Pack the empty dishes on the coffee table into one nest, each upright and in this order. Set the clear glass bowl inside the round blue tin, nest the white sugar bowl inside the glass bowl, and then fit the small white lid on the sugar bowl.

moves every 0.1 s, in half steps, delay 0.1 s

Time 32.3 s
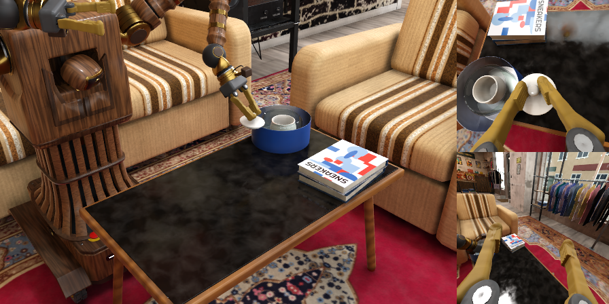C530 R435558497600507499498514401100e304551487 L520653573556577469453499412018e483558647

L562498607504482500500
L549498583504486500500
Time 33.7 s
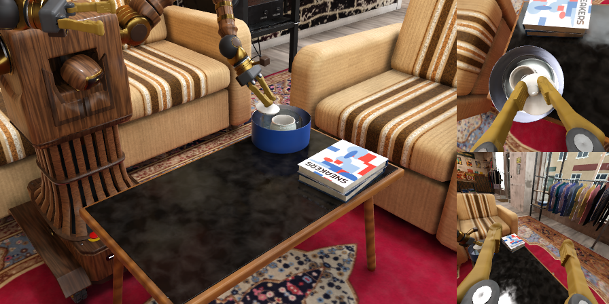C530 R435558497600507499498514401100e304551487 L530653591558578476462500408018e479556654

L517508511
L539516518
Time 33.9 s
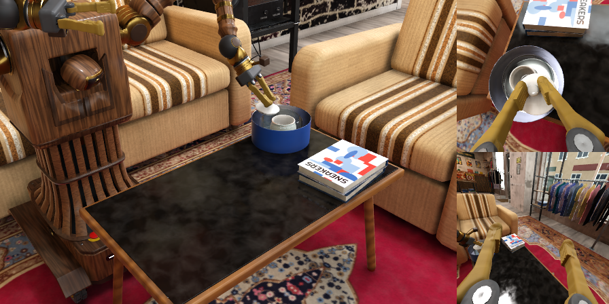C530 R435558497600507499498514401100e304551487 L531653591558578476462500408018e479556654

L563534524
L572546526
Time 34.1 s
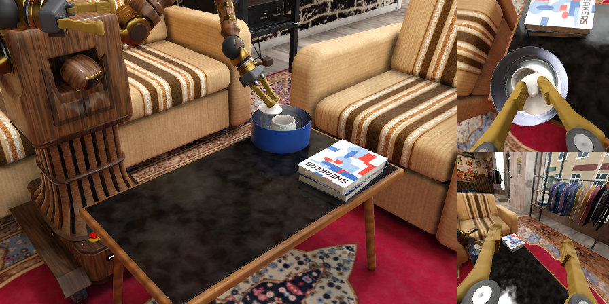C530 R435558497600507499498514401100e304551487 L536655593558578476462500408018e480558654

L555550521
L533546514
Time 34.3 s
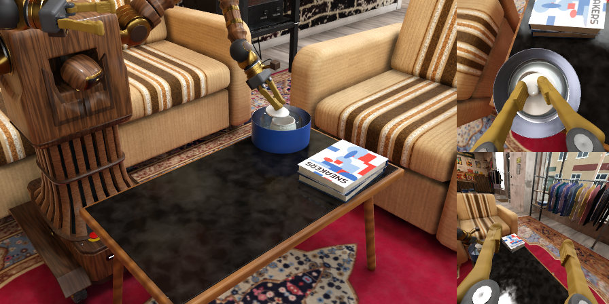C530 R435558497600507499498514401100e304551487 L541659594558578476462500408018e483562654

L514532505
L508518502
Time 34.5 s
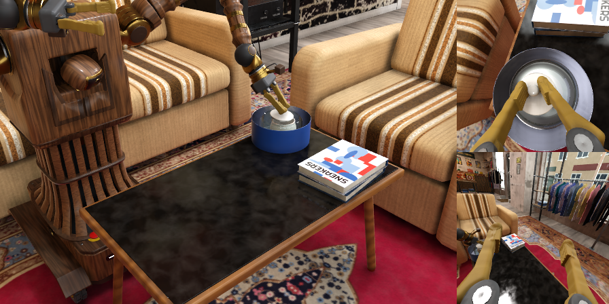C530 R435558497600507499498514401100e304551487 L543663595558578476462500408018e484565654

L508508500500500498500
L506504502498500494500
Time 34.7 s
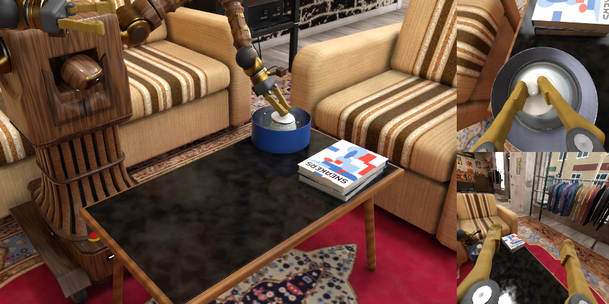C530 R435558497600507499498514401100e304551487 L544663594558578476462500408018e485566654

L500508506493500484500
L494514508489500475500
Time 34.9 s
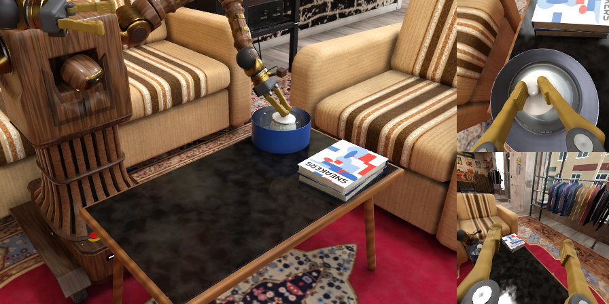C530 R435558497600507499498515401100e304551487 L544664594560576475461500408018e485569656

L492512508491498476500
hold
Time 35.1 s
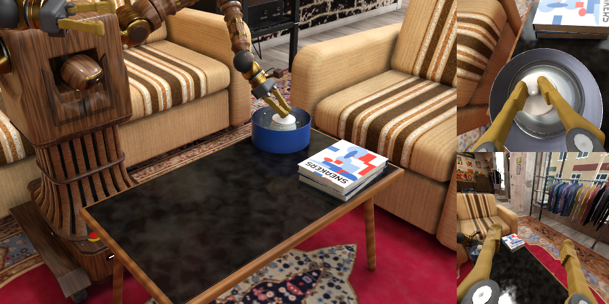C530 R435558497600507499498514401100e304551487 L544665595566570473462500408018e485576662

hold
hold
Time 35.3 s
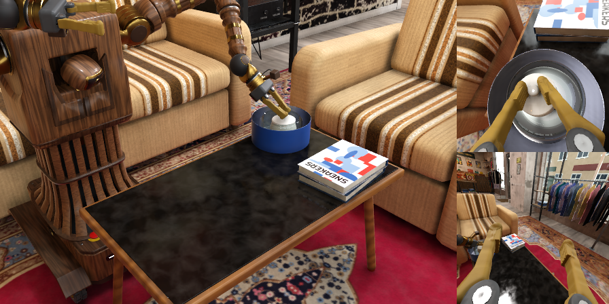C530 R435558497600507499498514401100e304551487 L544665594567569473462500407018e485577663

hold
L498502506500500500522
hold
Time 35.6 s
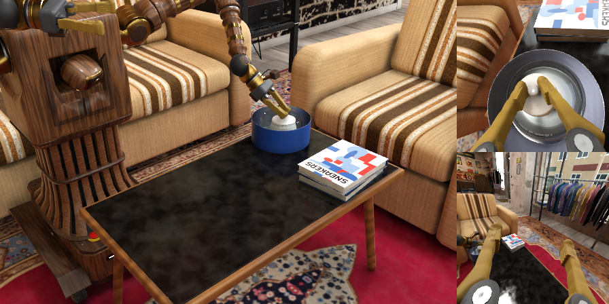C530 R435558497600507499498514401100e304551487 L544665594567569473462500407018e485577663

hold
hold
